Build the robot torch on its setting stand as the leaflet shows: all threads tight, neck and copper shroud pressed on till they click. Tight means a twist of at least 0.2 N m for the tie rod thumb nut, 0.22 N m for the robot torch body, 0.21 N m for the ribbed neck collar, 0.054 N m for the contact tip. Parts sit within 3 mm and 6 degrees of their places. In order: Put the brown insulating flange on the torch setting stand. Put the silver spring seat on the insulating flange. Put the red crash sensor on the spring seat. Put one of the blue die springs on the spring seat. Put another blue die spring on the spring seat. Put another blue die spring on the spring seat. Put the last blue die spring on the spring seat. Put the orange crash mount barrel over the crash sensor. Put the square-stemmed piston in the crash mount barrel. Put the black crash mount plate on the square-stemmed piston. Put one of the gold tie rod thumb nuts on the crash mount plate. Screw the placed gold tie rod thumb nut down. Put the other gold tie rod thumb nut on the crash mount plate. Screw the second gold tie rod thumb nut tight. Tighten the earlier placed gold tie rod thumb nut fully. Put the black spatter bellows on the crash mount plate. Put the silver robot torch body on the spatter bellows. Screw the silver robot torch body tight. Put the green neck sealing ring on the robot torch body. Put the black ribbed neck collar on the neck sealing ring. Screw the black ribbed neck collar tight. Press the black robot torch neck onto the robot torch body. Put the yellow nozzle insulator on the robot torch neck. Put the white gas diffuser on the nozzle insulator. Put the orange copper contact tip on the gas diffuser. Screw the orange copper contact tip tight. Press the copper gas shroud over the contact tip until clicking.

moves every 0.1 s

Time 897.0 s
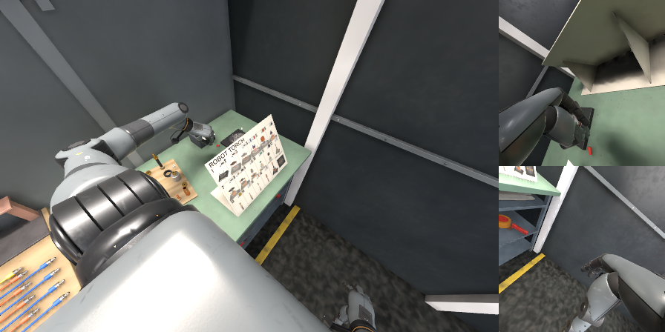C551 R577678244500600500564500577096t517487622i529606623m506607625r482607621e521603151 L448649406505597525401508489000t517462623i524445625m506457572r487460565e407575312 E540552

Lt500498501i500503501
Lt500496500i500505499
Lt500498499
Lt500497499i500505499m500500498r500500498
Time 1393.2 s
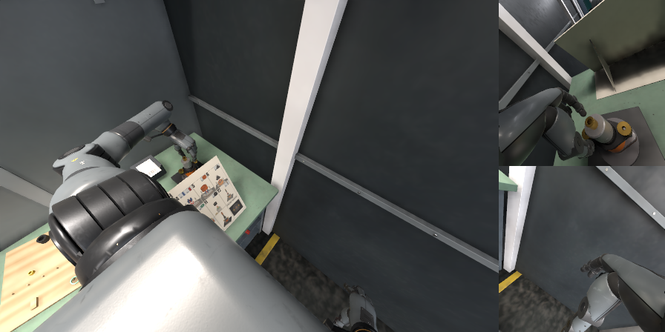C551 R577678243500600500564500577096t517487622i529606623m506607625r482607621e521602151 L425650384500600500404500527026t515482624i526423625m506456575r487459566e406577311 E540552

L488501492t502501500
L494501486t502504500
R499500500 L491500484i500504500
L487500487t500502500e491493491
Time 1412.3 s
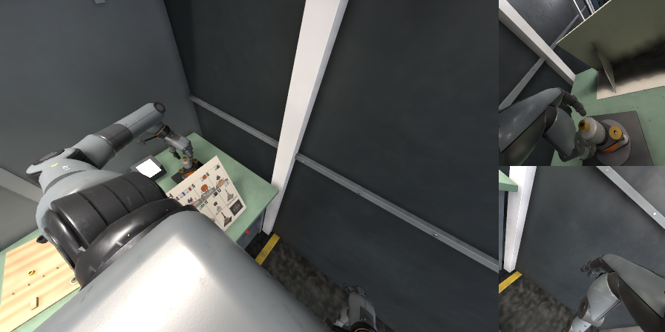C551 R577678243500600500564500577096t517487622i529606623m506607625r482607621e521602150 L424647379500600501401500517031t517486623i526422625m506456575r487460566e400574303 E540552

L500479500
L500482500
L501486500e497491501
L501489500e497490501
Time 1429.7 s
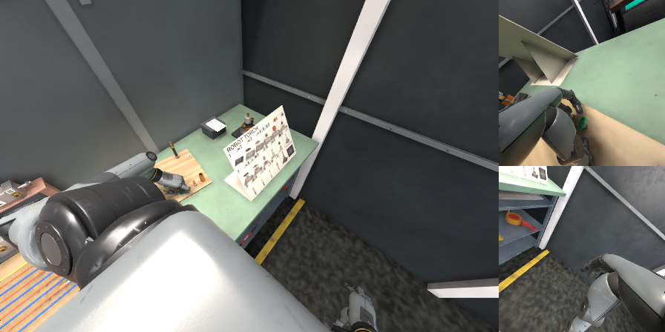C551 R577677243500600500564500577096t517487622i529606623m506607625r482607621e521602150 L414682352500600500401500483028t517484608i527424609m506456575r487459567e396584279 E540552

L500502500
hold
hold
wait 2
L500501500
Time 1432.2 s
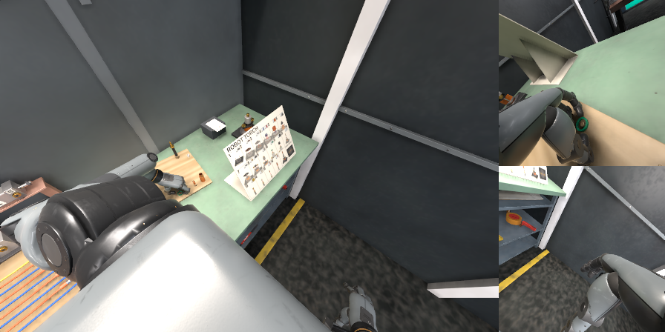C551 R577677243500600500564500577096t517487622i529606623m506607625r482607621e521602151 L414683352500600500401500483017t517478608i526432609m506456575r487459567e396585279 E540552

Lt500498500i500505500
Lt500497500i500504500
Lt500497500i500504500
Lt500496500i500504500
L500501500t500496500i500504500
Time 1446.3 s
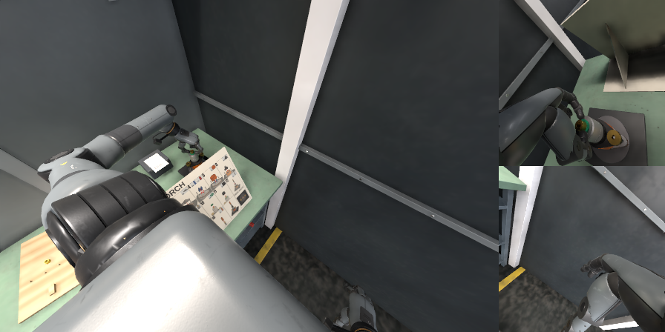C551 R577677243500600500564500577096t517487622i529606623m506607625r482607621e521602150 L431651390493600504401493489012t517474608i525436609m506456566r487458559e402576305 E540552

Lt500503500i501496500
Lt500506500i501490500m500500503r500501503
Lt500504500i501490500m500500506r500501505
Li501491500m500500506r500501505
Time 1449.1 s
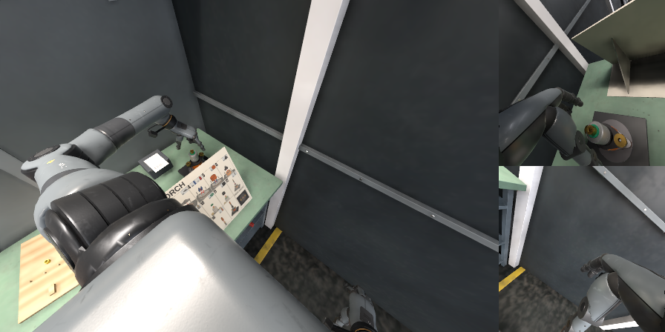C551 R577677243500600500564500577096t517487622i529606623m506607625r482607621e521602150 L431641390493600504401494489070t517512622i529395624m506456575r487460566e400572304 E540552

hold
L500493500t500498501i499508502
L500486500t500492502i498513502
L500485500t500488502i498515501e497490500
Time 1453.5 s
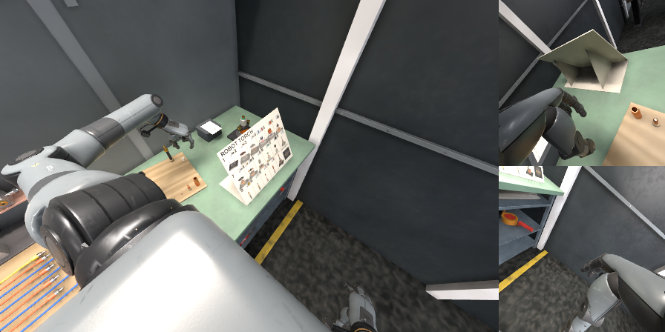C551 R577678243500600500564500577096t517487622i529606623m506607625r482607621e521602150 L422639389493600503404494474027t517483624i526424625m506456575r487460567e396569300 E540552

L451518492500476498500
L450519492500474499500
L450520492500474499500e493502481
L451520492500475499500
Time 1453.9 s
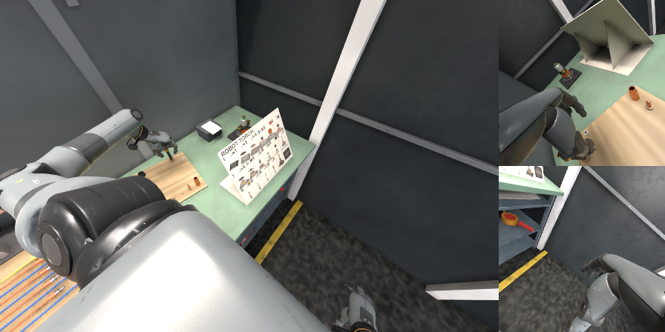C551 R577677243500600500564500577096t517487622i529606623m506607625r482607621e521602150 L400647385495600500421496439027t517483624i526424625m506456575r487460567e393572291 E540552

L450520491500475499500
L450520492500474499500
L450520492501475499500
L451521492501475499500
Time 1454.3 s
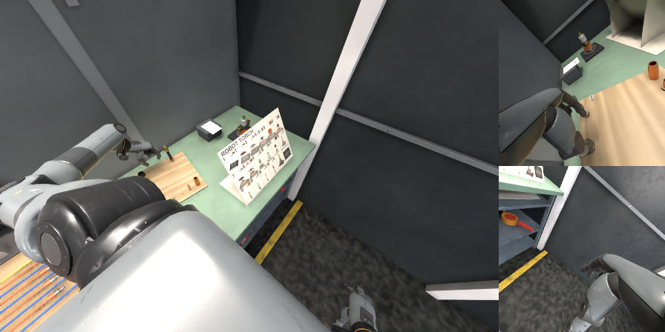C551 R577677243500600500564500577096t517487622i529606623m506607625r482607621e521602151 L378656382498600499450498414027t517483624i526424625m506456575r487460567e393575286 E540552

L452521492501475499500
L455520492501476500500
L460519493501479500500
L470516495501485500500
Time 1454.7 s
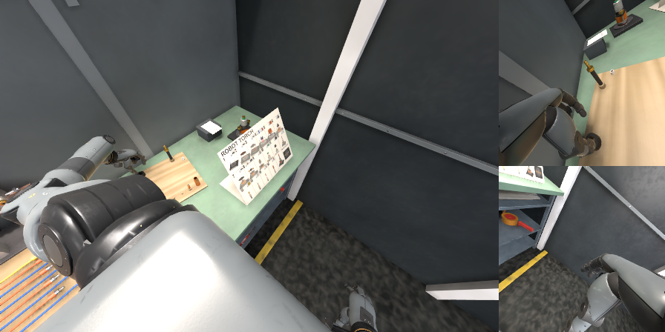C551 R577677243500600500564500577096t517487622i529606623m506607625r482607621e521602151 L359665379501600499481500402027t517483624i526424625m506456575r487460567e396580287 E540552

L481513498501490500500
L492507500500495501500
hold
L500499500
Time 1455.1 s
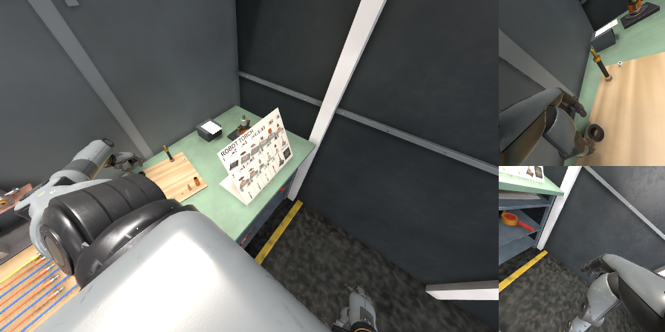C551 R577677243500600500564500577096t517487622i529606623m506607625r482607621e521602150 L356668378500600500488500401027t517483624i526424625m506456575r487460567e397582289 E540552

hold
hold
hold
L500509501
L499518501
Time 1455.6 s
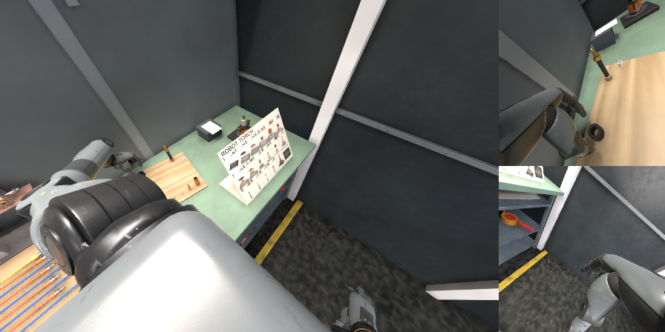C551 R577677243500600500564500577096t517487622i529606623m506607625r482607621e521602151 L356669378500600500488500401027t517483624i526424625m506456575r487460567e398583291 E540552

L500520501
L500517501
L500513500
L500508499
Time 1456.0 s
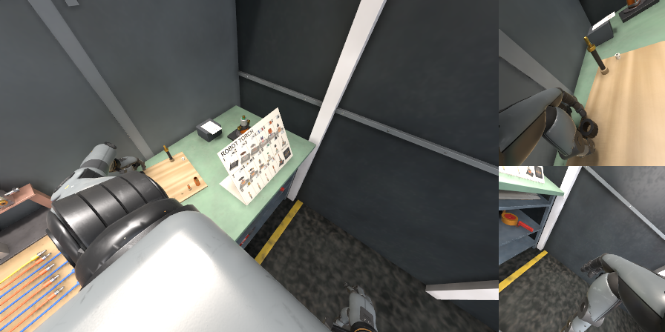C551 R577677243500600500564500577096t517487622i529606623m506607625r482607621e521602150 L356677378500600500488500401027t517483624i526424625m506456575r487460567e404587299 E540552

L500504499
L500501500
hold
hold
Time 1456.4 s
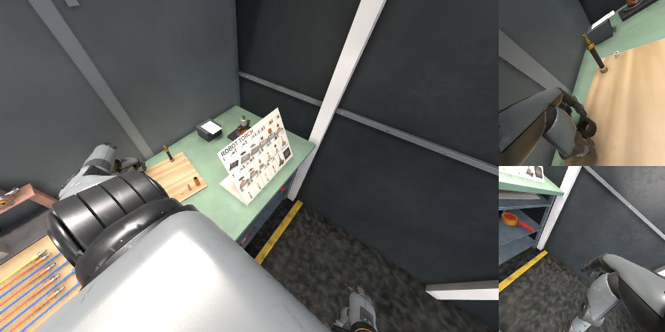C551 R577677243500600500564500577096t517487622i529606623m506607625r482607621e521602150 L356678379500600500488500401027t517483624i526424625m506456575r487460567e406587301 E540552

Lt500497500i500503500
Lt500495500i500505500
Lt500495500i500505500
Lt500495500i500505500
Lt500495500i500505500
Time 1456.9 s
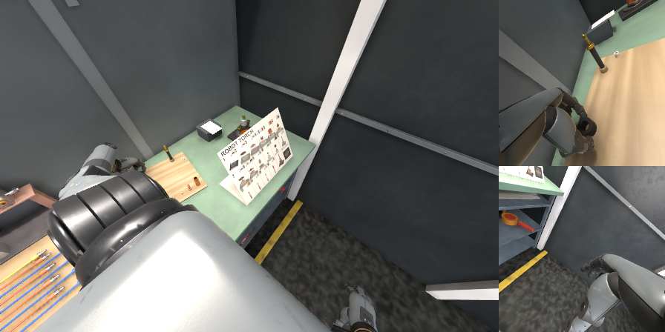C551 R577677243500600500564500577096t517487622i529606623m506607625r482607621e521602151 L356678379500600500488500401019t517478624i526430625m506456575r487460567e405587301 E540552

Lt500495500i500505500
Lt500495500i500506500
Lt500495499i499506499m500500499r500500499
Lt501489497i499511496m500500497r500500497
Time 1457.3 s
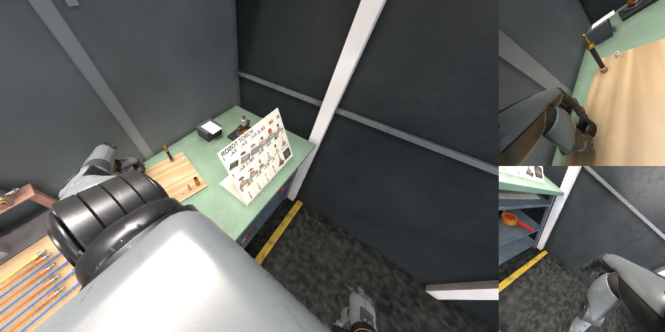C551 R577677243500600500564500577096t517487622i529606623m506607625r482607621e521602151 L356678379500600500488500401014t516476624i525433626m506456575r487460567e405587301 E540552

Lt502484495i499515494
Li499514495m500500497r500500497
Lt504483496i499515496m500500497r500500497
Lm500500497r500500497
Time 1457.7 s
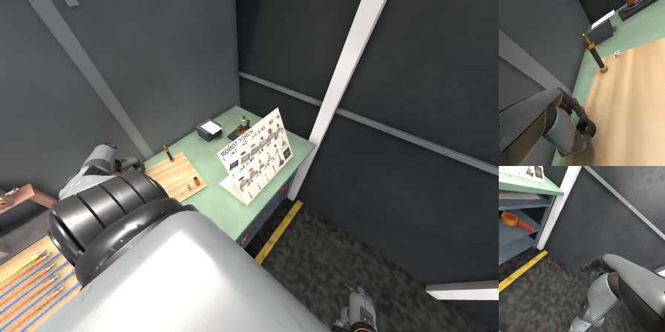C551 R577677243500600500564500577096t517487622i529606623m506607625r482607621e521602150 L356678379500600500488500401012t515474623i525434625m506456571r487459563e406587301 E540552

Li499516495m500500497r500500497
hold
L500499500m500500497r500499497
L500496500
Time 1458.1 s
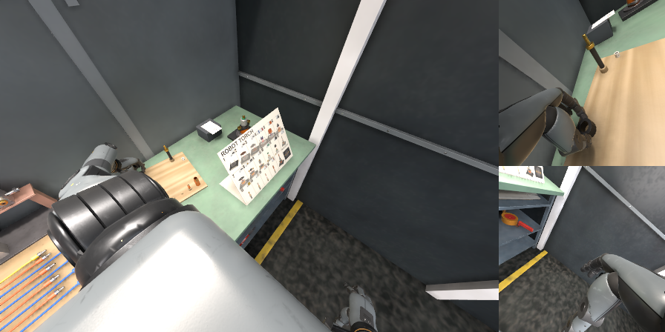C551 R577677243500600500564500577096t517487622i529606623m506607625r482607621e521602150 L356678379500600500488500401012t515474623i525434625m506456567r487459559e405587301 E540552

L501493500500501500500m500500497r500499498
L508488500500505500500
L518483501501511500500t505484496m500499498r500499499e484491477
L531478501500518500500
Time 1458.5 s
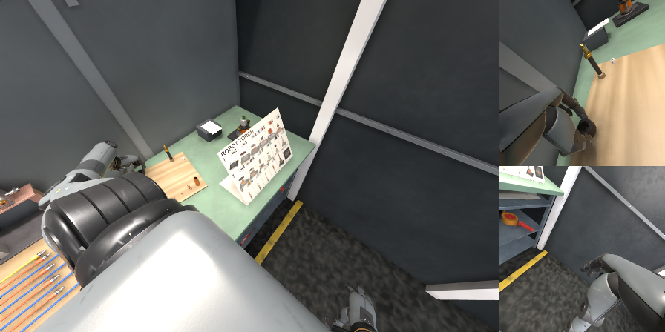C551 R577678243500600500564500577096t517487622i529606623m506607625r482607621e521602150 L359673379499600500480500402012t515474623i525434625m506456564r487458557e400585293 E540552

L542473502500524499500
L547471502500527499500
L547472503500528499500
L547473503500529499500
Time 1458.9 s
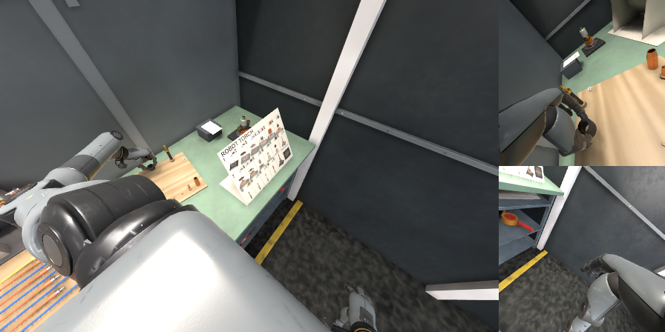C551 R577678243500600500564500577096t517487622i529606623m506607625r482607621e521602151 L378661379499600500444500417013t516474623i525434625m506455564r486457557e395580286 E540552

L547473504500529499500
L547473503499529500500e497487510
L547473503499528499500
L547473503499528499500
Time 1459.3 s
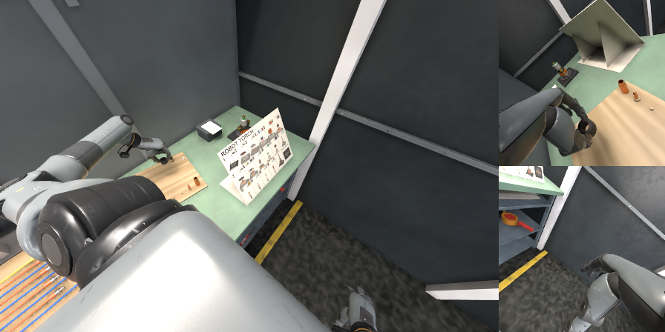C551 R577678243500600500564500577096t517487622i529606623m506607625r482607621e521602151 L399650380499600500415499448013t516474623i525434625m506455564r486457557e394575289 E540552

L547473503500529499500
L545475503500527499500
L541478503500524499500
L531482503500519500500
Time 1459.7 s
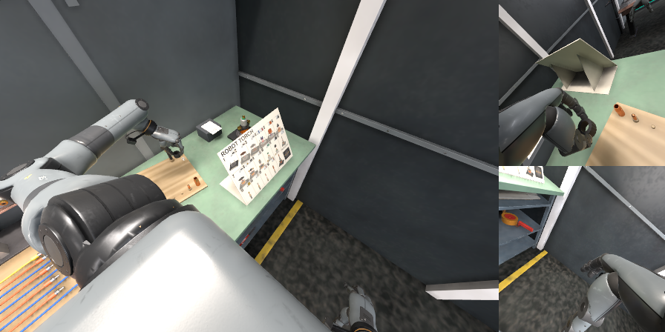C551 R577678243500600500564500577096t517487622i529606623m506607625r482607621e521602151 L418639381500600500401500486013t516474623i525434625m506455564r486457557e395572295 E540552

L522487502499514500500e505494514
L511494500499507499500e502494507
Le500497502
hold
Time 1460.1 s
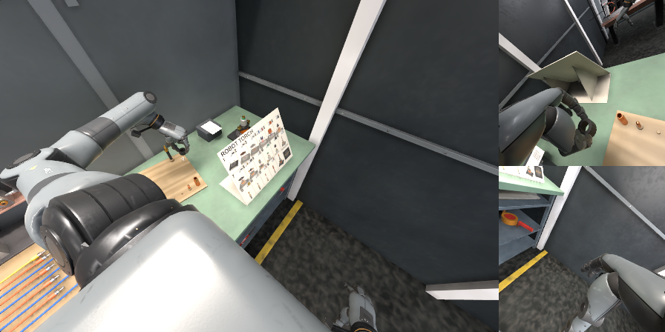C551 R577678243500600500564500577096t517487622i529606623m506607625r482607621e521602150 L424636381500600500400500498013t516474623i525434625m506455564r486457557e396570299 E540552

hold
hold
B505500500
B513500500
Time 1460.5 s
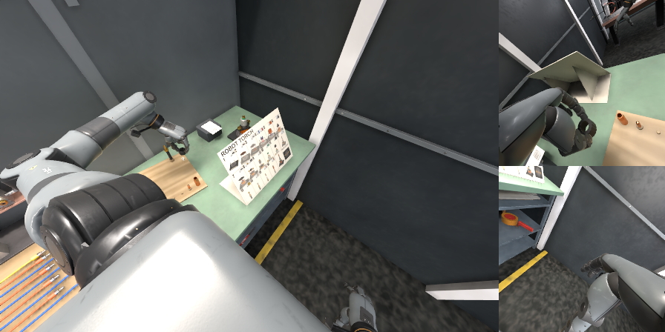C551 R577677243500600500564499577096t517487622i529606623m506607625r482607621e521602151 L424636382500600500400500498013t516474623i525434625m506455564r486457557e397570300 E540552

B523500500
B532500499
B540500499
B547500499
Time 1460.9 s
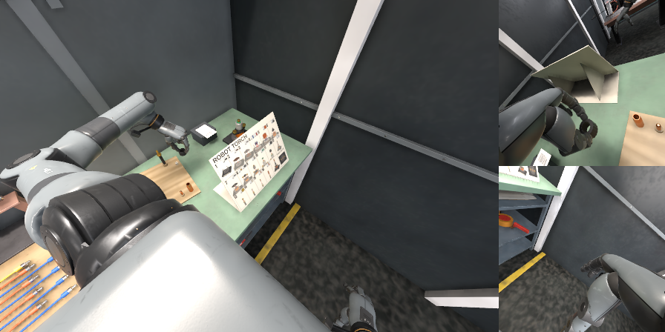C551 R577677243500600500564499577096t517487622i529606623m506607625r482607621e521602151 L424636382501600500400501498003t518467622i525442623m506455564r486457557e397570299 E540552

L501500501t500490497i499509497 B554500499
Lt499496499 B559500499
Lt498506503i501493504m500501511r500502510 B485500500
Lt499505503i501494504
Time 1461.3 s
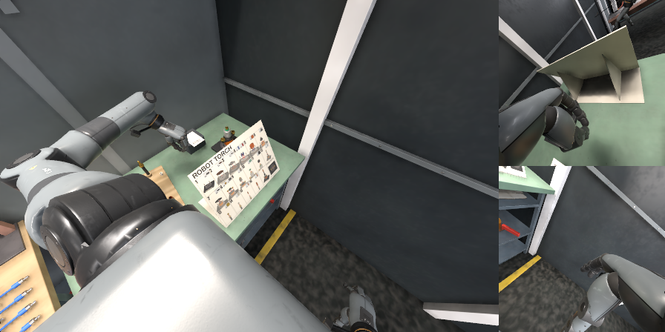C552 R574678240499600498564502577096t517487622i529606623m506607625r482607621e516602144 L422637379499600498400499498000t518461621i524447622m506456566r487458559e391570293 E540552

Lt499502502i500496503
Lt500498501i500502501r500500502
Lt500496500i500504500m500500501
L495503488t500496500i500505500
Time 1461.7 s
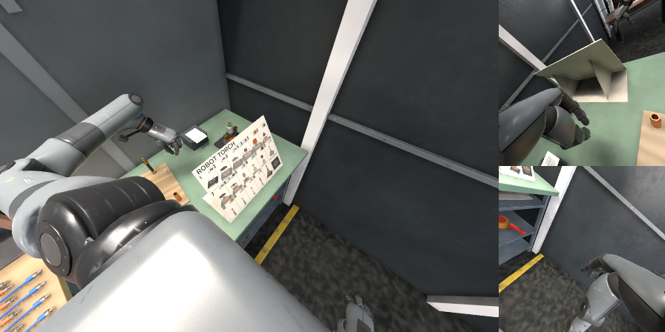C552 R570676236501600501564498577096t517487622i529606623m506607625r482607621e511596142 L416635374501600501400501498000t517463623i524444625m506456575r487460567e389569287 E540552

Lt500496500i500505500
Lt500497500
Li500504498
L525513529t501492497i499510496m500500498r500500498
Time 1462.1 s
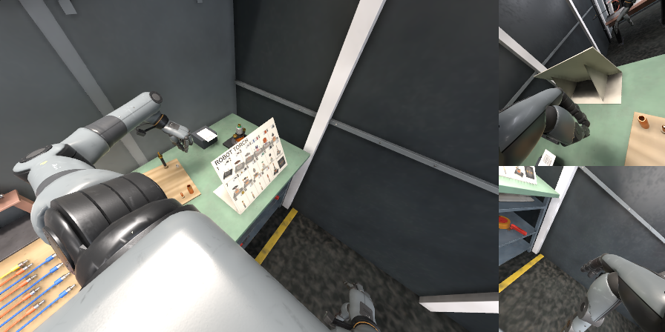C550 R584678251501600501565499576096t517487622i529606623m506607625r482607621e534608165 L430636389501600501400501498000t517460624i524448625m506456575r487460567e408572315 E540552

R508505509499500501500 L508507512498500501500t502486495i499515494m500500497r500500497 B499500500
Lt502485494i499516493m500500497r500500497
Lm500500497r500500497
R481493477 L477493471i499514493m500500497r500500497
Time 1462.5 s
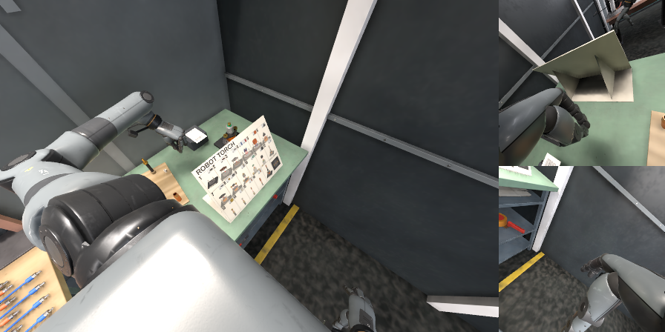C553 R572678236499600498564502577096t517487622i529606623m506607625r482607621e511600139 L418637376498600498400498498000t515458623i524451624m506456571r487459563e387569286 E540552

Lt503487495i499513494m500500497r500500497
L495498493501497499500t503489495i499511495
L509500510499491501500t502501498i500499499m500500501r500500501
L518506519498486502500t501519501i502480502m500500504r500500505
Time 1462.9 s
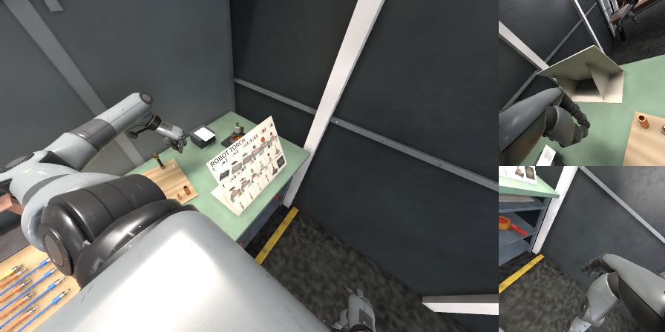C550 R579677245501600502564498576096t517487622i529606623m506607625r482607621e525603156 L424635383501600501400501492000t515459622i524450624m506456569r487459561e400571302 E540552

L514507516498483501500t501527501i503471501m500500506r500500506e493495486
R503501502 L504501504499483500500e492494483
L493498492501483499500
L491496490502482499500
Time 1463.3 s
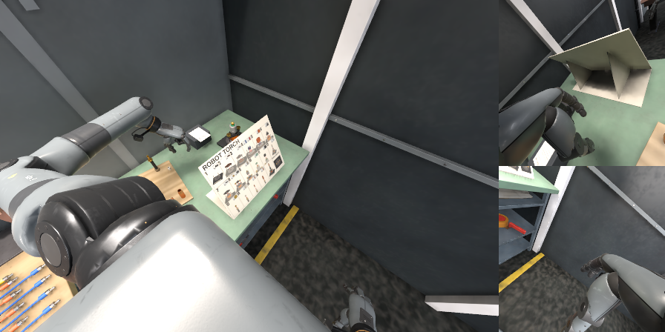C551 R576678242500600500564500577096t517487622i529606623m506607625r482607621e520602149 L423636381500600499406500466029t516484623i526422625m506456575r487460566e391568290 E540552

R498499498 L496499496501482500500
L503501503500483500500t501500500i500501500
L505502505499483500500
L501501501499485500500t501499501
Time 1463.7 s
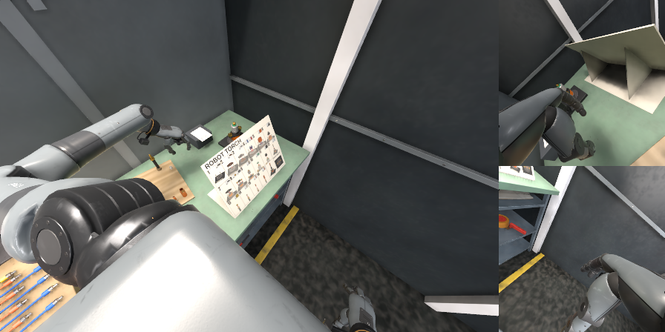C551 R576678242500600500564500576096t517487622i529606623m506607625r482607621e520602149 L422636381501600499418500442030t517486623i526422625m506456575r487459566e389567284 E540552

R498499497500500500500
R498499497 L498499497501498500500
hold
hold
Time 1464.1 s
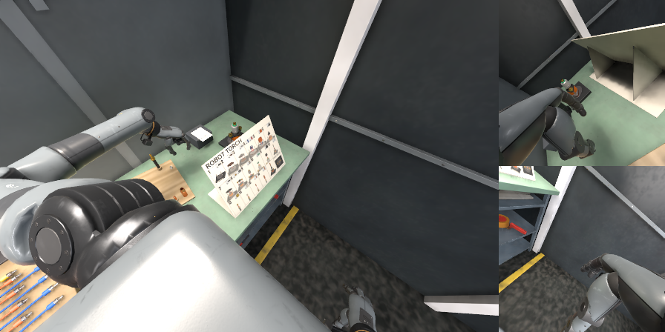C551 R577678243500600500564500576096t517487622i529606623m506607625r482607621e521602151 L423635381501600499423500437029t517485624i526422625m506456575r487459566e390566284 E540552

hold
hold
L493499494500509500500
L488499490500519500500e502504505
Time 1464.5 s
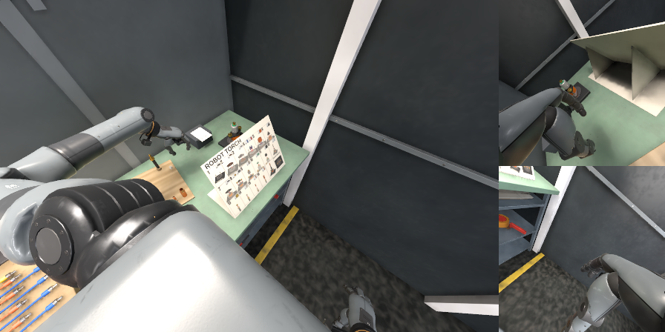C551 R576678242500600500564500576096t517487622i529606623m506607625r482607621e520602150 L422635380500600499419500441029t517485624i526422625m506456575r487459566e390567283 E540552

L485500488500526499500e503504509
L483500487499530500500
L482499486499531500500
L481499486500531500500
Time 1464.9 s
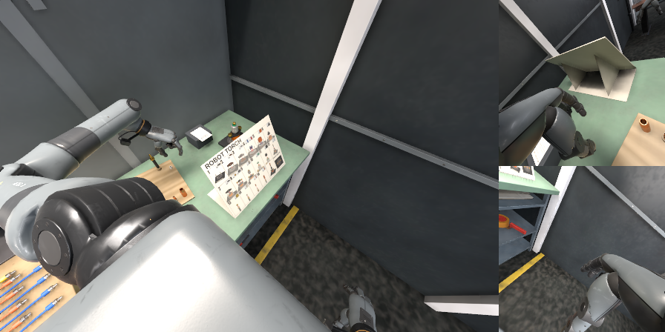C551 R576677242500600500564500576096t517487622i529606623m506607625r482607621e521602150 L415635374501600499402500479029t517485624i526422625m506456575r487459566e391568287 E540552

L481499485500532500500
L481499484499532500500
L481500485499532501500e505493517
L482500486499531501500e505493516
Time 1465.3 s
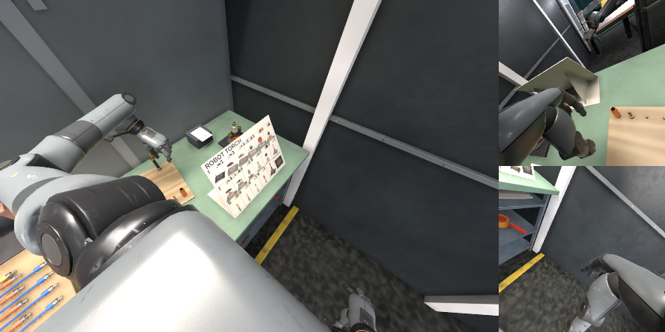C551 R576678242500600500564500576096t517487622i529606623m506607625r482607621e521602150 L406635368500600500404501527029t517485624i526422625m506456575r487459566e394568294 E540552

L482499485499531501500e504494513
L481499485499532501500e503493510
L482499485499530501500e501489508
L484499487500527500500e500485507
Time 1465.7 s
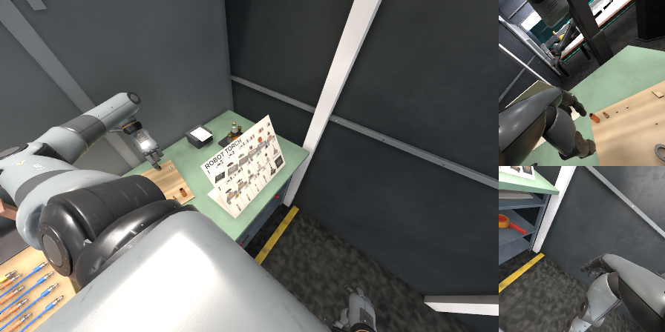C551 R576677242500600500564500576096t517487622i529606623m506607625r482607621e521602150 L398635362500600499426500567029t517485624i526422625m506456575r487459566e395564298 E540552

L487499490500521500500e500486505
L491500493499514501500
L496500497499507501500
L499500499
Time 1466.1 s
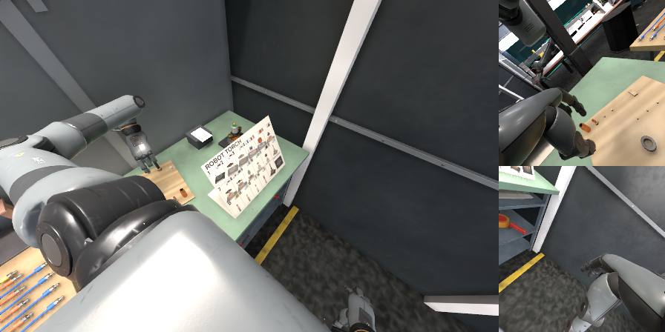C551 R576678242500600500564500576096t517487622i529606623m506607625r482607621e520602150 L394636359500600499443501582029t517485624i526422625m506456575r487459566e395561300 E540552

L500500500500501500500
hold
hold
L494506499500489500500i500501500
